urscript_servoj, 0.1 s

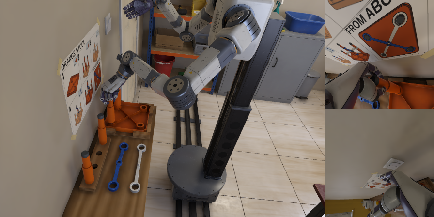R joints 26 32 -12 124 -105 56 -82, 505 -67 544, -3 99 14, 90 8 -43, 96, tips 15 -12 123, 21 106 124, 4 106 125, -13 107 122, -28 104 102. L joints 46 38 -67 97 19 -87 89, 577 223 180, 0 1 -100, -82 -57 0, 19, tips 16 -30 124, 23 -64 125, 6 -64 124, -10 -40 63, -21 -39 56. Torso joints 887. Base. Camera 347 1073 839, -2 -78 -62, -99 -5 10
servoj([0.4507, 0.5518, -0.2064, 2.1668, -1.8322, 0.9818, -1.4228]) # right
rq_move(0) # right
set_thumb([0.015, -0.012, 0.123]) # right
set_index([0.021, 0.106, 0.124]) # right
set_middle([0.004, 0.106, 0.125]) # right
set_ring([-0.013, 0.107, 0.122]) # right
set_little([-0.028, 0.104, 0.102]) # right
servoj([0.8032, 0.6590, -1.1645, 1.6922, 0.3319, -1.5198, 1.5573]) # left
rq_move(205) # left
set_thumb([0.016, -0.030, 0.124]) # left
set_index([0.023, -0.064, 0.125]) # left
set_middle([0.006, -0.064, 0.124]) # left
set_ring([-0.010, -0.040, 0.063]) # left
set_little([-0.021, -0.039, 0.056]) # left
set_torso([0.887])
set_base([0.000, 0.000, 0.0000])

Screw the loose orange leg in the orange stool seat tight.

servoj([0.4527, 0.5521, -0.2057, 2.1637, -1.8296, 0.9826, -1.4237]) # right
servoj([0.8359, 0.8148, -1.2301, 1.7462, 0.4646, -1.1222, 1.1454]) # left
rq_move(245) # left
set_thumb([0.017, -0.053, 0.115]) # left
set_index([0.022, -0.052, 0.122]) # left
set_middle([0.006, -0.054, 0.120]) # left
set_ring([-0.010, -0.040, 0.061]) # left
set_little([-0.020, -0.040, 0.055]) # left
